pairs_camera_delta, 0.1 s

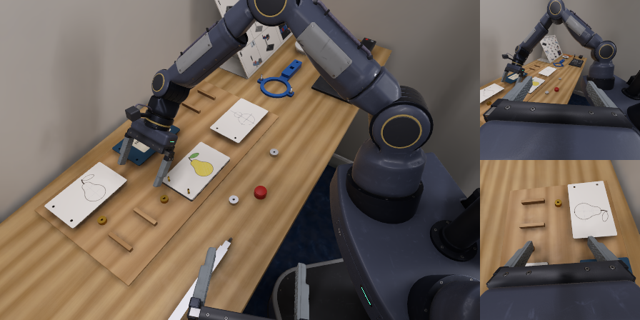R -250 27 831, -39 90 21, -83 -44 33, 110. L 20 142 443, 15 -66 74, 99 16 -6, 110. Base. Camera 731, 4 -63 -77

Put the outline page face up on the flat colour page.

R: position x=-50 y=+12 z=-12 rotation rx=-0.7 ry=-0.6 rz=+1.1 | L: position x=+0 y=+0 z=+0 rotation rx=+0.0 ry=+0.0 rz=+0.1 | base forward=+0 left=+0 turn_left=+0.0
